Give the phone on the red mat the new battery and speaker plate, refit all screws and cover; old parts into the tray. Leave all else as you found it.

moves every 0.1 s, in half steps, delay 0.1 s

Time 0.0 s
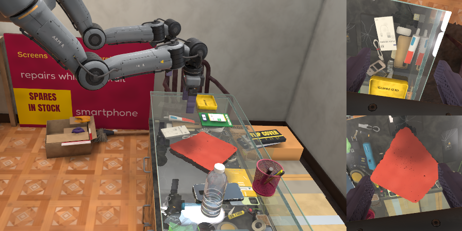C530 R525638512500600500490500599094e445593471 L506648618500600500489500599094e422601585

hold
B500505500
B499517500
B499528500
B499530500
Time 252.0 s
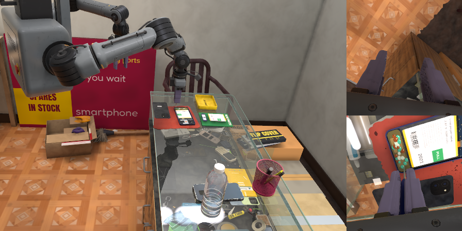C530 R520678595500600500510500401009e495577531 L440667663500600500582500557051e371587682

R497504499500380500500e502504499
R497504499500382500500e500500500
R497504499498382501500e501504502
R497504499498382501500e501506502
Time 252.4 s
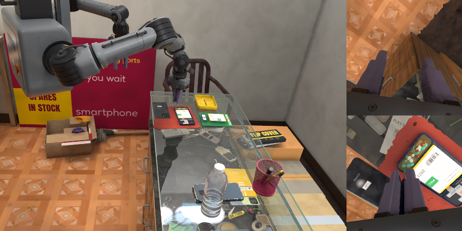C530 R519678596500600500590500456009e495577531 L440667663500600500582500557051e371587682

R497504499498384501500e500502500
R497504499500394500500e507512496
R499504498501408502500e509516495
R499504498499446503500
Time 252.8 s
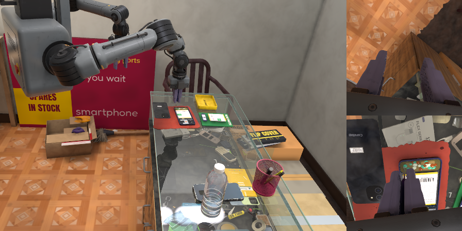C530 R519678596501600500593499537009e495578531 L440667663500600500582500557051e371586682

hold
hold
hold
hold
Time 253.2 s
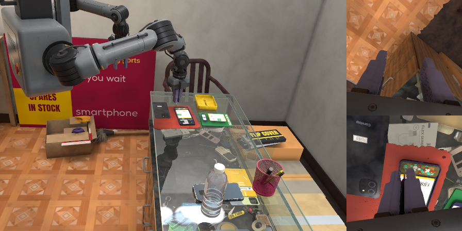C530 R519678596500600500586500551009e496578531 L440667663500600500582500557051e371587682

R499504498500500500500
hold
hold
R499498498
R499492498500508500500
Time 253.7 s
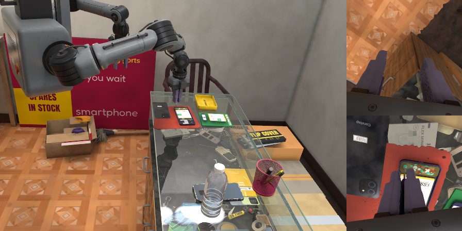C530 R519678596500600500586500551009e496578530 L440667663500600500582500557051e371587682

R500492500500550500500
R501496502500594500500
R501500502500612500500
R502500499499616498500
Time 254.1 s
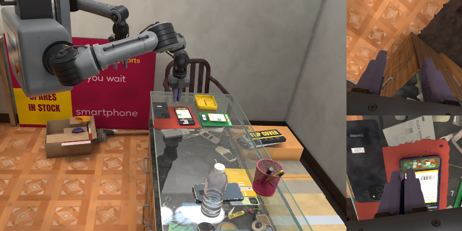C530 R519676596500600500599500516009e497581529 L440667663500600500582500557051e371587682

R502500499499616498500
R500500500500618500500e503510498
R500500500500618500500e501502497
R500500500500616500500e500500500
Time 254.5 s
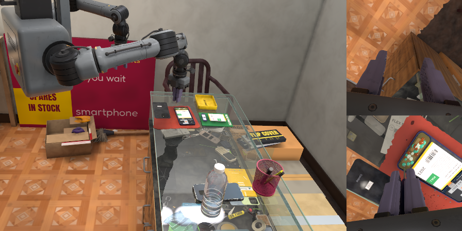C530 R519677596500600500574500433009e498585528 L440667663500600500582500557051e371586682

R501502497500616500500e500500500
R500500500500616500500e501500497
R500500500500618500500e499496498
R500498500500616500500e500500500
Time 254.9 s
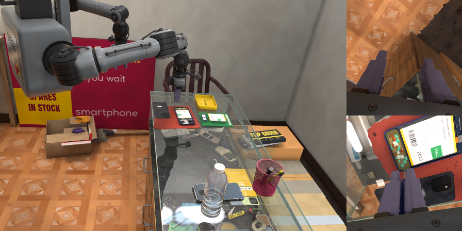C530 R519677595500600500505500400009e499586528 L440667663500600500582500557051e371586682

R499500498500616500500e501500497
R499500498500618500500e500498500
R499500498500618500500e502504499
R500500500500616500500e500500500
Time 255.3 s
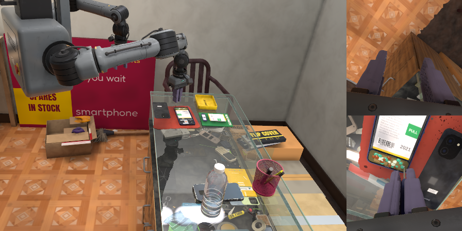C530 R519677595500600500418500443009e499585528 L440667663500600500582500557051e371587682

R500500500500616500500e499500503
R498500501500618500500e500500500
R500502500500618500500e500500500
R500502500500616500500e502506499
